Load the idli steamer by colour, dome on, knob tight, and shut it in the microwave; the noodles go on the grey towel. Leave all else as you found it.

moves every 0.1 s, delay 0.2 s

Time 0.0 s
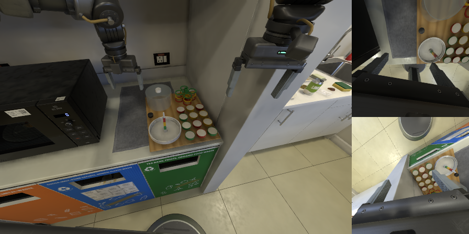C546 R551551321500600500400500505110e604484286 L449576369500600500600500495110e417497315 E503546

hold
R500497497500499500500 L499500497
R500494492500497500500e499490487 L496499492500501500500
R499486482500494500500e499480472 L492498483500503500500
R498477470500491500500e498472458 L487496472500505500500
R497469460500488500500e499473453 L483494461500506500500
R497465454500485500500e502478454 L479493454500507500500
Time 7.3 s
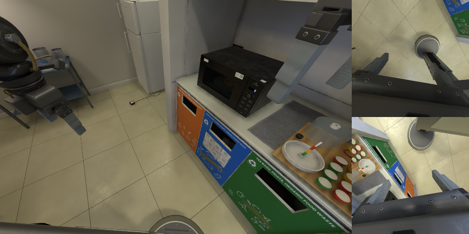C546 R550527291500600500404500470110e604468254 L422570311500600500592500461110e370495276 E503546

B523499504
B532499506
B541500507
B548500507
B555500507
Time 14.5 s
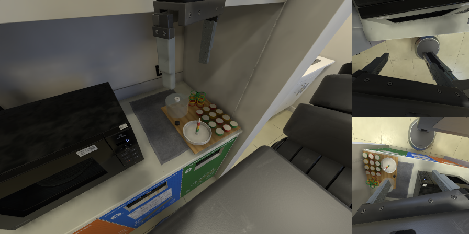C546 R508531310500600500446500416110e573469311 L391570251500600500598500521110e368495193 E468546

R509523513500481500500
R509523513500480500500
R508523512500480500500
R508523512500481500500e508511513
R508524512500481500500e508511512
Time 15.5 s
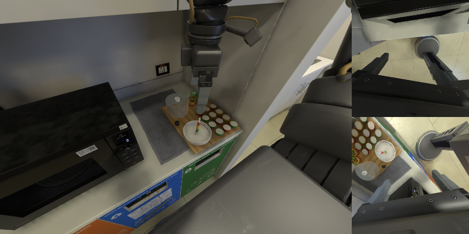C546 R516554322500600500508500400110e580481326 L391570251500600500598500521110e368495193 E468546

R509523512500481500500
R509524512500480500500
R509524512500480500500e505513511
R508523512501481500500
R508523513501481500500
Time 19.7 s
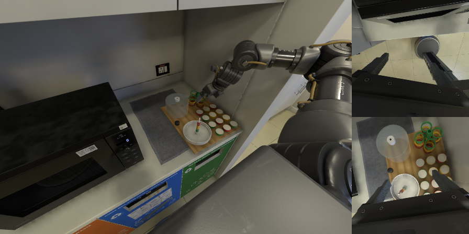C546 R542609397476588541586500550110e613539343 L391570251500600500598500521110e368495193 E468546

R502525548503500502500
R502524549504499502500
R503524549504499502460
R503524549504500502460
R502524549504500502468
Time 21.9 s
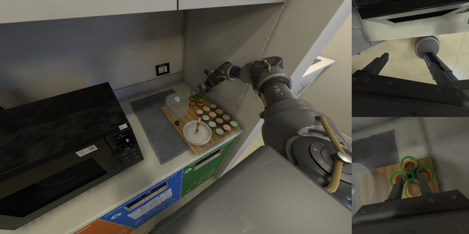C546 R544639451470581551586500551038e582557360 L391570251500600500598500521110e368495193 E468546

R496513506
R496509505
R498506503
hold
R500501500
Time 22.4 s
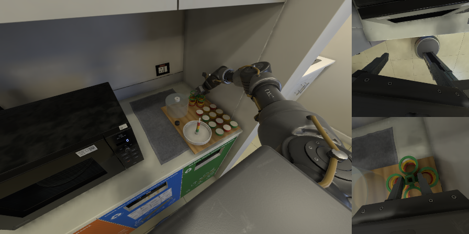C546 R542645453470581551586500551038e576562361 L391570251500600500598500521110e368495193 E468546

hold
R500500500500500500462
hold
hold
hold
hold
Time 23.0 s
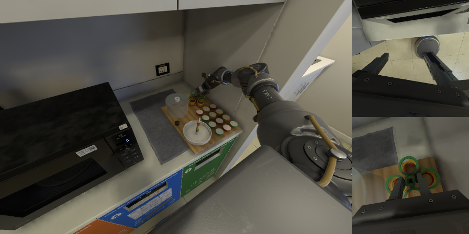C546 R542645453470581551586500551022e576562361 L391570251500600500598500521110e368495193 E468546

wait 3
R500495500
R500489500
R500478499
R500468496
R499463486e523468495
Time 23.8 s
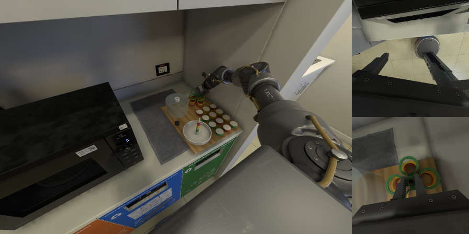C546 R542641453470581551586500550022e578559361 L391570251500600500598500521110e368495193 E468546

R498465474
R496473460
R495481451
R494486445
R493488442499500500500
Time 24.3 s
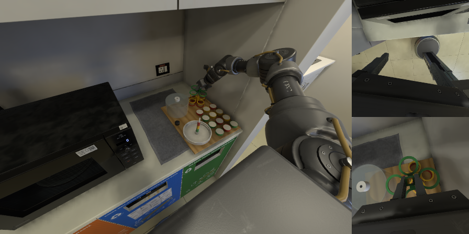C546 R540625439471581551586500550022e594546355 L391570251500600500598500521110e368495193 E468546

R493491441
R493494441
R493498441
R493500441
R494502440e513500490
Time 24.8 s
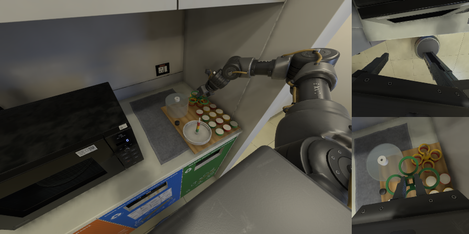C546 R537621409471581551587500550022e610545346 L391570251500600500598500521110e368495193 E468546

R494503442
R494503445500501500500
R494503450
R495502463
R497502477
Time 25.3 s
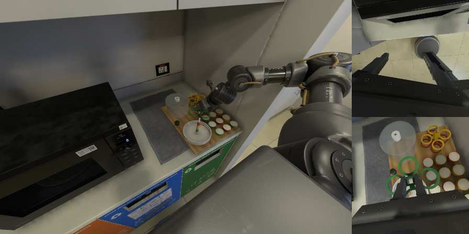C546 R534622381471580552587500549022e614546343 L391570251500600500598500521110e368495193 E468546

R499501489
hold
hold
hold
hold
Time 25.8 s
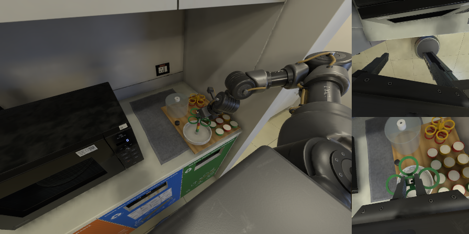C546 R533622374471581551587500549022e613545344 L391570251500600500598500521110e368495193 E468546

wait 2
R500501500
R500503500
R500509500
R500514500
R500519500
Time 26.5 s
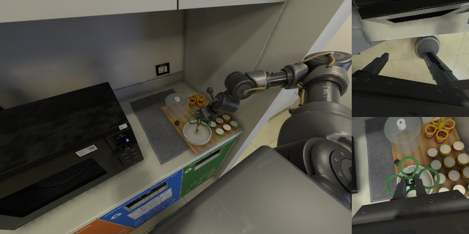C546 R533624375471581551587500549022e612546344 L391570251500600500598500521110e368495193 E468546

R500521500
R500522500
R500521500
R500524500
R500528500
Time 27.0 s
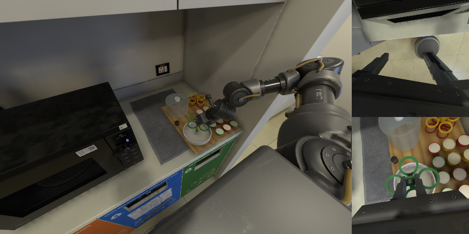C546 R533635375471581551587500549022e612551345 L391570251500600500598500521110e368495193 E468546

R500533499
R500535500
R500531500
R500525500e499518499
R500516499
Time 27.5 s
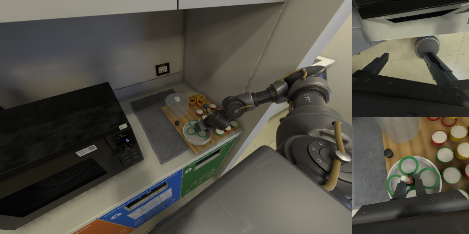C546 R533651375471581551587500549022e610559346 L391570251500600500598500521110e368495193 E468546

R500508499500500500516
R500502499
R500501500
hold
R500500500
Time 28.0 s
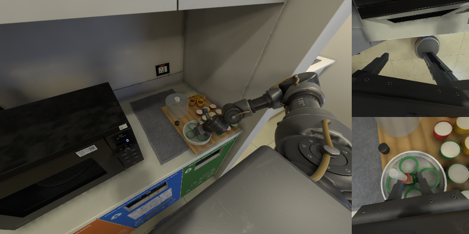C546 R533655375471581551587500549038e609563346 L391570251500600500598500521110e368495193 E468546

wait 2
R501496498
R503492495500500500525
R510488489500503500500
R517487484500506500500
R526489485500511500500
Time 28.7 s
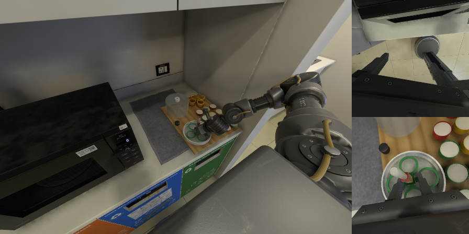C546 R535652372472581552588500548038e612562344 L391570251500600500598500521110e368495193 E468546

R533493491500514500500
R539498502500517500500
R544501513500519500500
R547502520500520500500
R550502522500519500500
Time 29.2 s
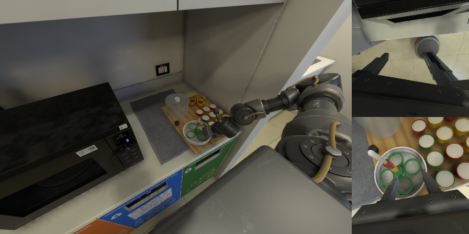C546 R552649371485581557597500525063e621560336 L391570251500600500598500521110e368495193 E468546

R551502522500519500500
R552502521500520500500
R552502521500520499500
R551503520500519499500
R548503520500518500500
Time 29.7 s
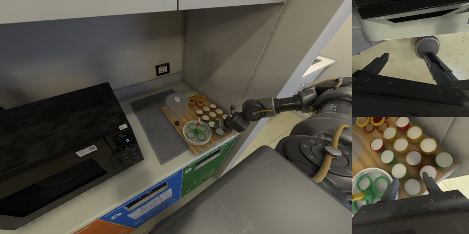C546 R578651382505581558600500490063e628558329 L391570251500600500598500521110e368495193 E468546

R541502516500516500500
R530501511500512500500
R519500507500507499500
R509500503500503499500
hold
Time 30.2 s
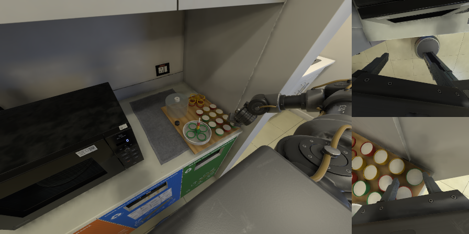C546 R596652389519581555594500467063e630557326 L391570251500600500598500521110e368495193 E468546

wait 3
R500500500
hold
hold
R500503500
R500507500
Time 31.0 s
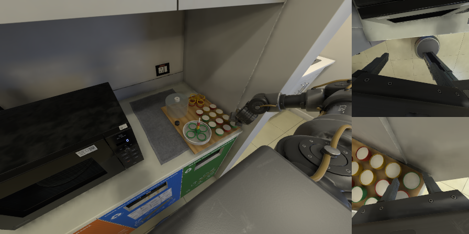C546 R597652389520581555594500466063e630557326 L391570251500600500598500521110e368495193 E468546

R500511500
R500514500
R500512500
R500509500
R500504500
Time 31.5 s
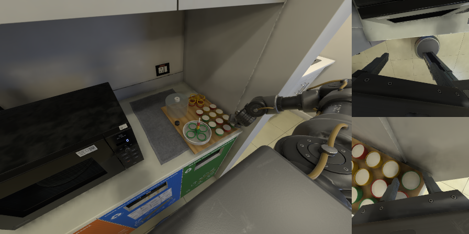C546 R597657389520581555594500466063e628558328 L391570251500600500598500521110e368495193 E468546

R500502499
hold
R500500500500500500485
hold
hold
hold
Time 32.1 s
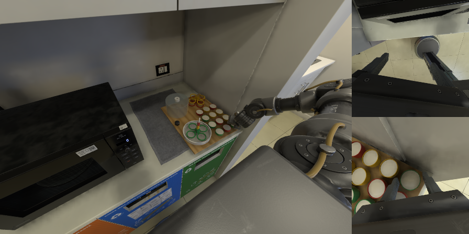C546 R597658389520581555594500466062e627559329 L391570251500600500598500521110e368495193 E468546

hold
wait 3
R500495500
R499490499
R497483498500498500500
R494479497500496500500
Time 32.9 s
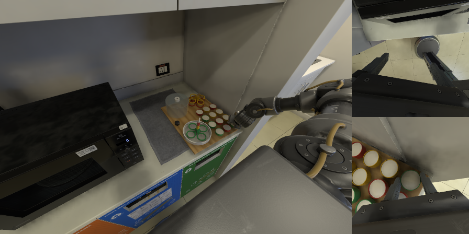C546 R597656389520581555594500466051e628558328 L391570251500600500598500521110e368495193 E468546

R487477496500491500500
R482479493500487500500
R477482491500484500500
R475485490500482500500
R472488489500480500500
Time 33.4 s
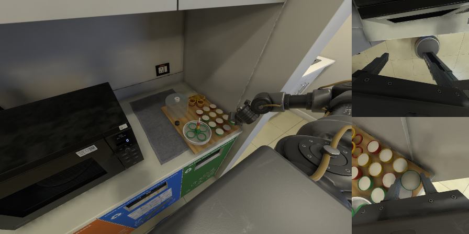C546 R590646387510581558598500483051e632556322 L391570251500600500598500521110e368495193 E468546

R471491489500480501500
R471494489500481501500
R471497488500481500500
R470499487500480500500
R470500486500480500500
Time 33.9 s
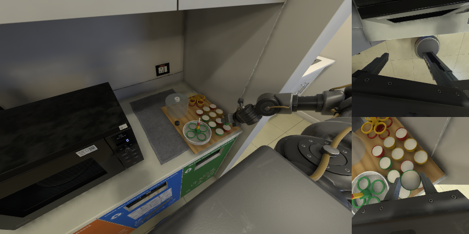C546 R575642381490581558599500517051e635555319 L391570251500600500598500521110e368495193 E468546

R470500486500480501500
R470500486500481501500
R470500486500481500500
R470500486500481500500
R470502486500480500500
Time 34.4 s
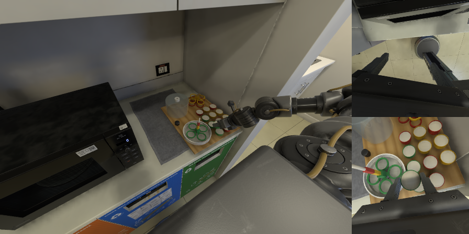C546 R560642374471581551587500549051e634555320 L391570251500600500598500521110e368495193 E468546

R471505486499480500500
R474509487499481500500
R475511488500481500500
R477513488500482500500
R480512489500484500500
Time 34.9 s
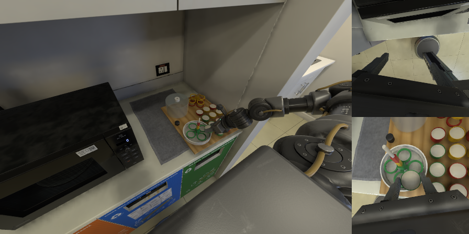C546 R544646367455581537562500578051e630557326 L391570251500600500598500521110e368495193 E468546

R486509492500489501500
R491506495500493501500
hold
R499500499500499500500
hold
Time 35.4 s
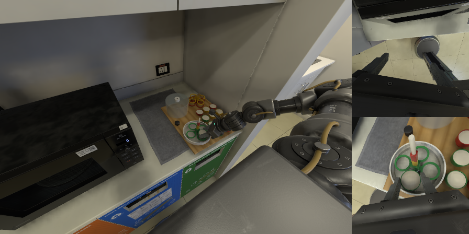C546 R539650364449581529550500587051e627559330 L391570251500600500598500521110e368495193 E468546

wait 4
R499501500
R498503500
R498508500
R499511500
R500511500e495500507
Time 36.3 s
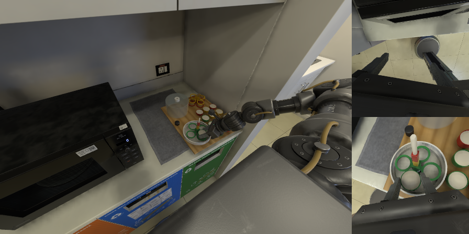C546 R539650364449581529550500587051e626560331 L391570251500600500598500521110e368495193 E468546

R500508500e495499506
R500504501e497500503
R501504499e499503500
hold
R500501500
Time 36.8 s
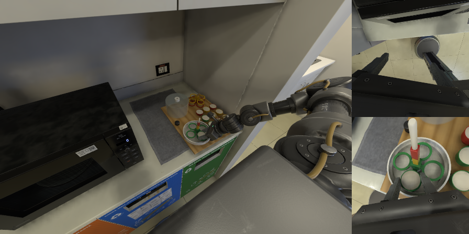C546 R538655364449581529550500587051e624561333 L391570251500600500598500521110e368495193 E468546

hold
hold
R500501500500500500511
hold
hold
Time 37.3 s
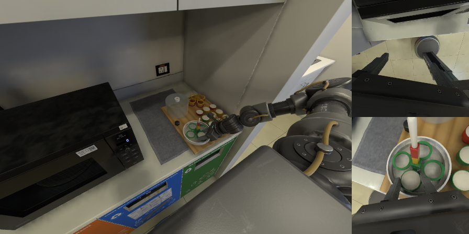C546 R539655364449581530550500586051e624561333 L391570251500600500598500521110e368495193 E468546

R500500500
hold
hold
R500495500
R501491500500500499500
R505487501498499496500
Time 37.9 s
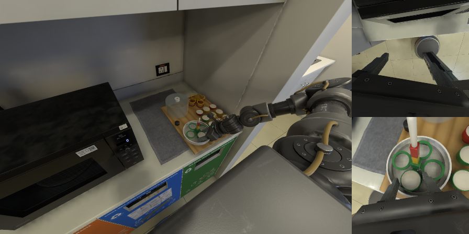C546 R539655364449581529550500587062e624561333 L391570251500600500598500521110e368495193 E468546

R509488502497497493500
R516492505496496489500
R522497507494495486500
R526501508493494483500
R527503508492494482500
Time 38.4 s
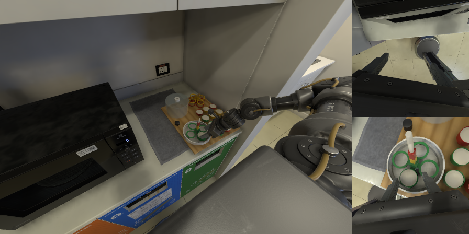C546 R544650365458587524547498589062e625558333 L391570251500600500598500521110e368495193 E468546

R527504508492494481500
R528504508492493481500
R528503508493493481500
R528503508493494482500
R526503508493494483500e475495521
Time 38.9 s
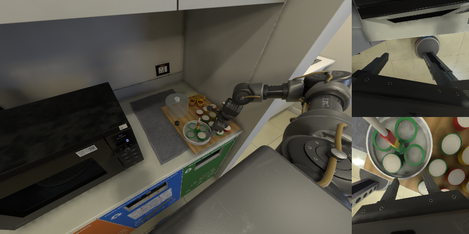C546 R559652369488599507534498594062e617557340 L391570251500600500598500521110e368495193 E468546

R524502507493494484500
R517501505495496488500
R511500503497497492500
R506500501
hold
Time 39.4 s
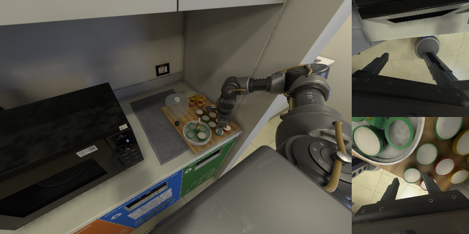C546 R569653372511599497526500596062e608556348 L391570251500600500598500521110e368495193 E468546

hold
hold
R499500500
hold
hold
